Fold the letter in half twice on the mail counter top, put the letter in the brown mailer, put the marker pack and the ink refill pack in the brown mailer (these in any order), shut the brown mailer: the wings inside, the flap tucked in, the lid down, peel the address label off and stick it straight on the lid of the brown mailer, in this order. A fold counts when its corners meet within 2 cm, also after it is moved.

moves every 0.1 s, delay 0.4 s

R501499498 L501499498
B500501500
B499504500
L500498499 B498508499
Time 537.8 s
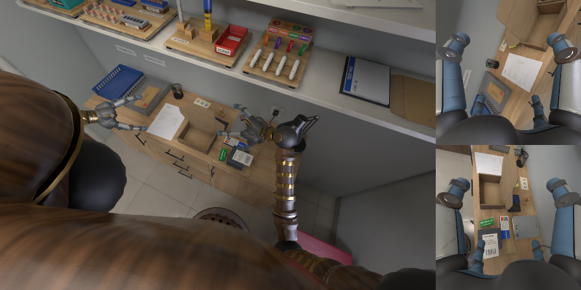C562 R530680370451566557586528542196t500390679i609500679m500609679r391500679e565676234 L392683396561558554561510421195t500610679i610500679m500390679r390500679e373643256 E521562

B497512499
B497516499
B496520499
B495524498
B494527498
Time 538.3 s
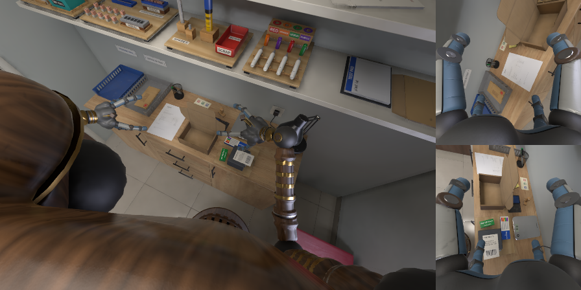C562 R529680370451566557586528542196t500390679i609500679m500609679r391500679e564676234 L391683396561558554561510421195t500610679i610500679m500390679r390500679e373643256 E521562

B493530498
B493533498
B492537498
B492540498
B491543497
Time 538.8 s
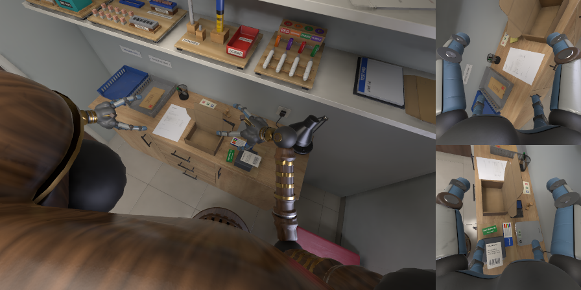C562 R529680370451566557586528542196t500390679i609500679m500609679r391500679e566676234 L391683396561558554561510421195t500610679i610500679m500390679r390500679e374643256 E521562

B490545497
B490548497
B490550497
B489552496
B488554496
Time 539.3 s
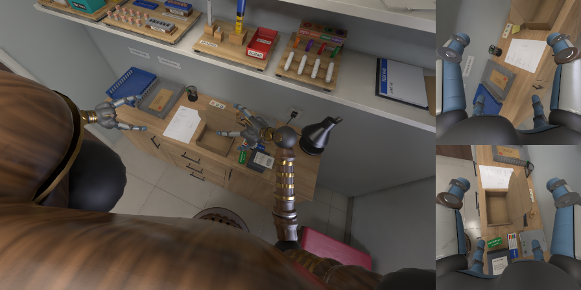C562 R529680370451566557586528542196t500390679i609500679m500609679r391500679e567676234 L391683396561558554561510421195t500610679i610500679m500390679r390500679e375643256 E521562

B488555496
B488556497
B488557497
B488558496
B488558496
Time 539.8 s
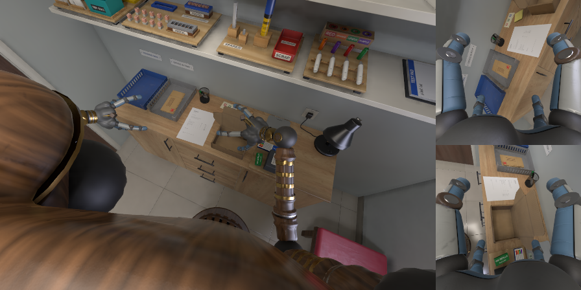C562 R529680370451566557586528542196t500390679i609500679m500609679r391500679e567676234 L392683396561558554561510421195t500610679i610500679m500390679r390500679e376643256 E521562

B488558496
B487558496
B487558496
B488558496
B488557497
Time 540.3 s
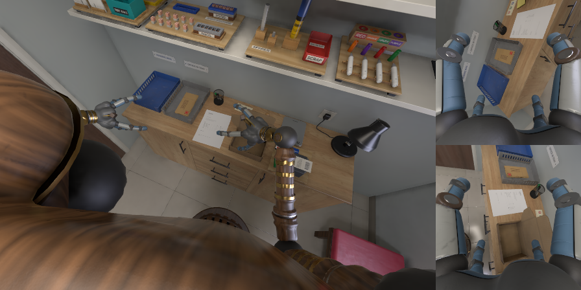C562 R530680370451566557586528542196t500390679i609500679m500609679r391500679e565676234 L392683396561558554561510421195t500610679i610500679m500390679r390500679e373643256 E521562

B488555497
B489553496
B489552496
B489550497
B490547497
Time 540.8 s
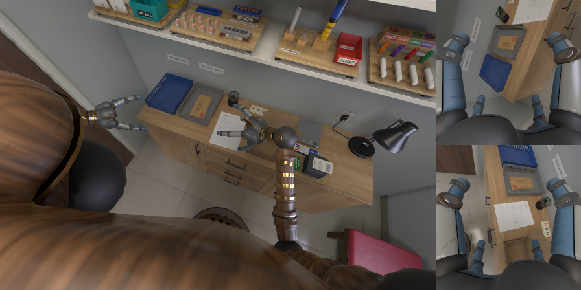C562 R530680370451566557586528542196t500390679i609500679m500609679r391500679e565676234 L392683396561558554561510421195t500610679i610500679m500390679r390500679e373643256 E521562

B491545497
B491543497
B491540497
B492537498
B493534498
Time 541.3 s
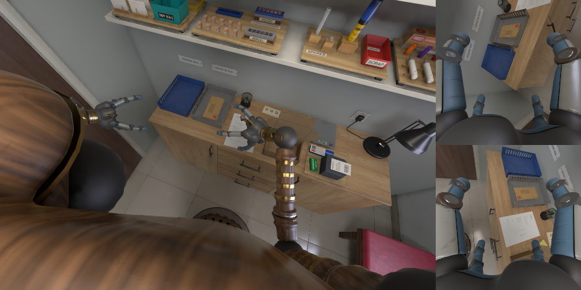C562 R530680370451566557586528542196t500390679i609500679m500609679r391500679e565676234 L392683396561558554561510421195t500610679i610500679m500390679r390500679e374643256 E521562

B494530498
B494526498
B495523499
B496520499
B497516499
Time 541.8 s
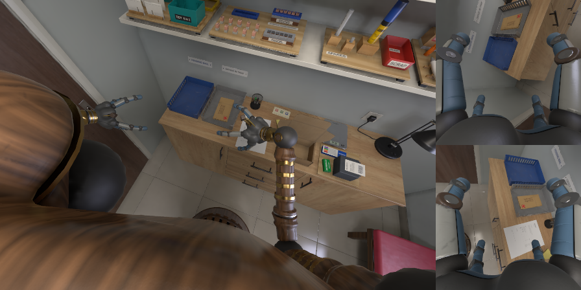C562 R530680370451566557586528542196t500390679i609500679m500609679r391500679e565676234 L392683396561558554561510421195t500610679i610500679m500390679r390500679e374643256 E521562

B497512499
B498508499
hold
hold
hold
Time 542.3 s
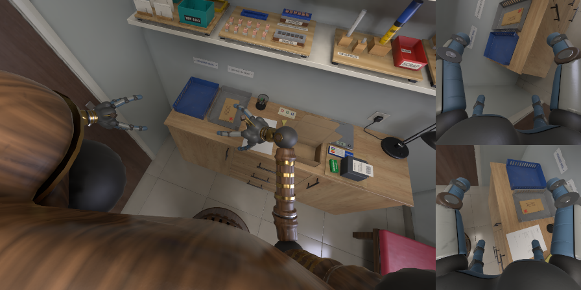C562 R530680370451566557586528542196t500390679i609500679m500609679r391500679e566676234 L392683396561558554561510421195t500610679i610500679m500390679r390500679e375643256 E521562

E490497
E465490
E435481
E414475
E413475
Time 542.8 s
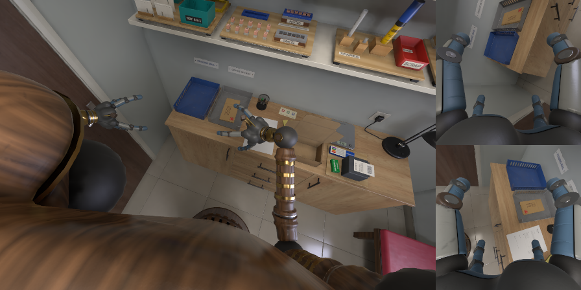C562 R530680370451566557586528542196t500390679i609500679m500609679r391500679e564676234 L392683396561558554561510421195t500610679i610500679m500390679r390500679e373643256 E521562

E435481
hold
hold
hold
hold
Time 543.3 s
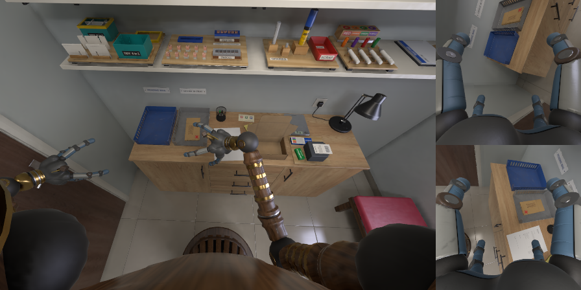C557 R487681371435566539569528567196t500390679i609500679m500609679r391500679e563677253 L348684352541558571582510444195t500610679i610500679m500390679r390500679e374644213 E502557

hold
hold
R501500502501498499500 L505500499499499500500t500499500i499500500m500501500r501500500
R502505516507489495500t500506500i494500500m500494500r506500500 L524508502492494499500t500494500i494500500m500506500r506500500
R503510532513480492500t500512500i489500500m500489500r511500500 L544517505484488499500t500488500i488500500m500512500r512500500
R504513540515475490500t500511500i489500500m500489500r511500500 L553521507481485499500t500489500i488500500m500512500r512500500
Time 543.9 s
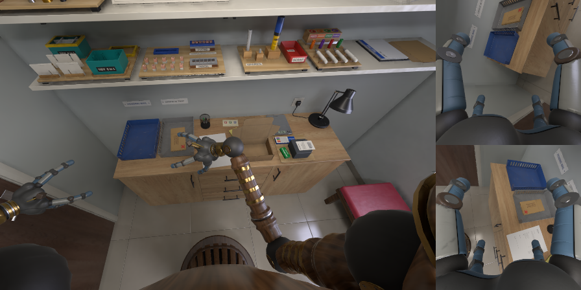C555 R470682367431566530559528576196t500390679i609500679m500609679r391500679e560677260 L334685331531558575589510455195t500610679i610500679m500390679r390500679e378644197 E495555

R505513541515475489500t500508500i489500500m500489500r511500500 L554521506481484499500t500491500i489500500m500511500r511500500
R504512540515475489500t500506500i489500500m500489500r511500500 L554521506481485499500t500495500i489500500m500511500r511500500
R503512538516475488500t500505500i489500500m500489500r511500500 L552520506481485499500t500495500i489500500m500511500r511500500
R504512537516475488500t500506500i496500500m500496500r504500500 L552520506481485498500t500494500i489500500m500511500r511500500
R506512536516476489500t500507500i496500500m500496500r504500500 L552520506481485499500t500493500i489500500m500511500r511500500
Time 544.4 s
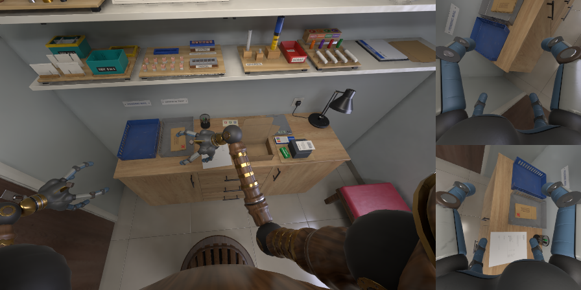C555 R470687381431569522535505594176t500402679i598500679m500598679r402500679e552676272 L352693333519574564596500471175t500597679i597500679m500403679r403500679e382645193 E495555

R510511533516476489500t500501500i496500500m500496500r504500500 L553519506483486501500t500492500i489500500m500511500r511500500e509522537
R513510529515475488500t500510501i477500500m500477500r523500500 L555518506487489504500t500492500i488500500m500512500r512500500e512520533
R512507520514475488500t500501500i499500500m500499500r501500500 L556518505494494510500t500491500i488500500m500512500r512500500e512514521
R510504512514474488500t500506500i495500500m500495500r505500500 L556517504501498516500t500491500i488500500m500512500r512500500e510510511
R509502508513474488500t500498499i510500499m500510499r490500499 L556516503504500518500t500491500i488500500m500512500r512500500e510509511
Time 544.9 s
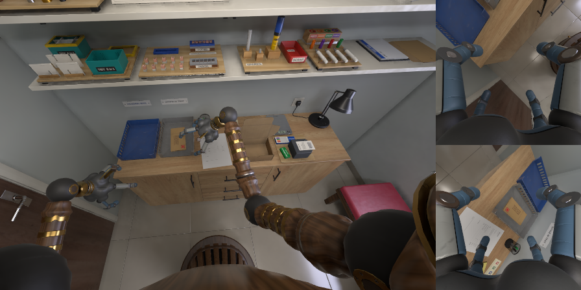C555 R473695402439578512485474595155t500412679i587500679m500587679r413500679e543668294 L380705335505592539600494502148t500587679i580500679m500420679r420500679e387655203 E495555

R509502508512474487500t500499499 L556515504504501517500t500491500i488500500m500512500r512500500e512512519
R509503509513474487500 L556515506504501517500t500489500i488500500m500512500r512500500e516514526
R510504509513474488500i503500500 L556515507504501518500t500488500i488500500m500512500r512500500e522517530
R511504508512474488500 L556513506504501518500t500488500i487500500m500513500r513500500e528518533
R512503507512474488500 L557511505505501517500t500488500i487500500m500513500r513500500e531517532
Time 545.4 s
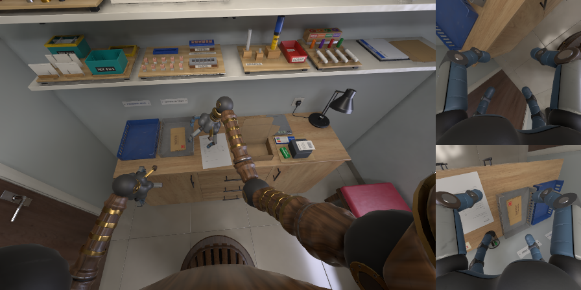C555 R479699411454588506436462566145t500416679i580500679m500580679r420500679e541660308 L409715338480591535598518510116t500573679i562500679m500438679r438500679e393662213 E495555

R513503505513474488500 L557510504509506514500t500487500i487500500m500513500r513500500e520511524
R513503504513474488500 L555509503513513510500t500487500i487500500m500513500r513500500e506504515
R512503504512474488500 L554509502516517508500t500487500i494500500m500506500r506500500e499501510
R512503505512475488500 L554509502517519507500t500487499i494500499m500506499r506500499e499501511
R513504506513475488500 L554509503517520507500t500494499i498500499m500502499r502500499e502502512
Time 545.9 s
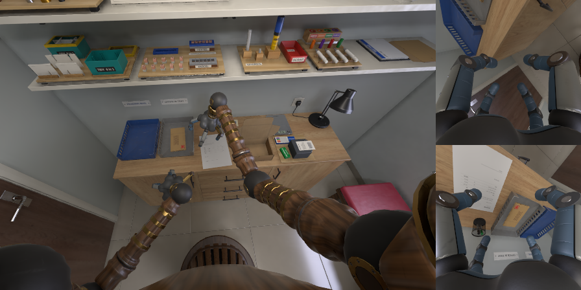C555 R484701415470595508407469521149t500415679i585500679m500584679r416500679e542656314 L436722341455579542589545512083t500557679i546500679m500454679r454500679e405670227 E495555

R513504506513474488500 L554508504517520507500t500493497i485500495m500515495r515500495e506503512
R514504505513474488500 L554507505517519506500t500498500i499500500m500501500r501500500e510504513
R514504504513474488500 L553507505518519506500t500497501e513504513
R513504505513474488500 L553508504518520507500e516505513
R512503505512476488500 L550508504516519507500t500497499i495500498m500505498r505500498e518505512
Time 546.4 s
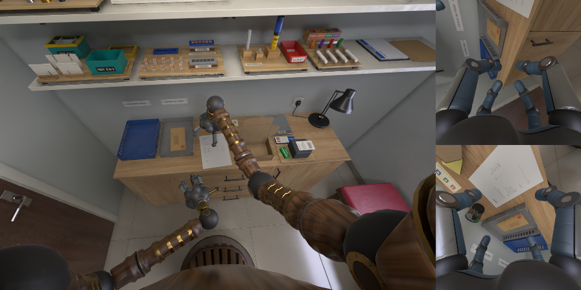C555 R492704420487597522407496463150t500415679i585500679m500584679r416500679e546658313 L469727344463551578581559500051t500537678i533500679m500467679r467500679e408672235 E495555

R508502503508484492500 L532505503510513504500t500489495i482500492m500518492r518500492
R504501500503493497500 L513502501504506502500t500499501i501500501m500499501r499500501
R501500499501498499500 L501501501501502501500t500502502i507500503
hold
L499500500
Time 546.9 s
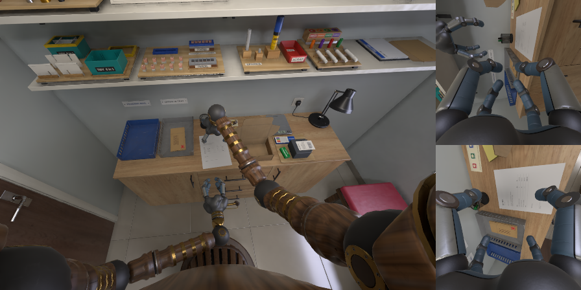C555 R498706423494592538434525429150t500415679i585500679m500584679r416500679e552662307 L496729347487521597573568495044t500533679i531500678m500469678r469500678e416675242 E495555

Lm500498500r498500500
hold
hold
R501499498 L499499499
R501498498
hold
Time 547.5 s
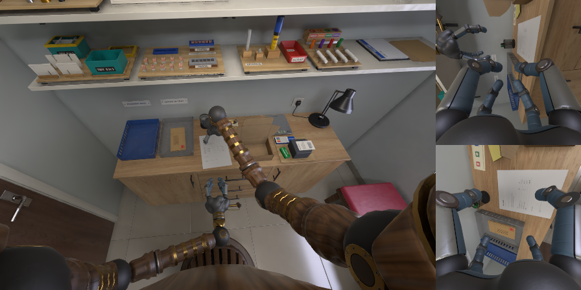C555 R499706424494591540440529425150t500415679i585500679m500584679r416500679e553663306 L500730347492517598571570493044t500532679i531500679m500468679r468500679e418675243 E495555

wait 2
R500501499 L500501499
R500506499e499506501 L500506499e500506500
R500512498e499513501 L500512499e500514500
R500519498e500519501 L500519499e500519500
R501523499e500520501 L500524499e502521500
